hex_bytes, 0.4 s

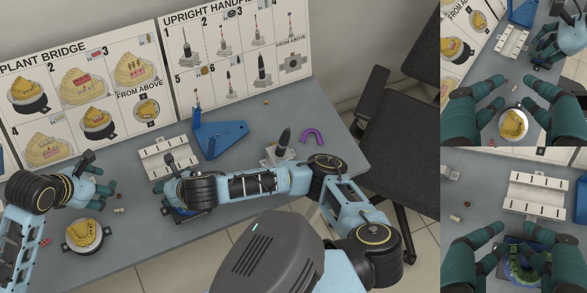R -50 1158 498, -31 85 42, 81 0 59, 24, tips 19 -20 131, 19 20 131, -19 13 133, -19 -14 133. L -200 1032 444, 38 82 43, 75 0 -66, 24, tips 19 20 131, 19 -20 131, -19 -20 131, -19 20 131. Base. Camera 2032, 5 88 47, 100 -6 0

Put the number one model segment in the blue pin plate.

7CB80B852800800800C88800800800800800800800800800800800800800800800800800800C88800800800800800800800800800800800800800800800
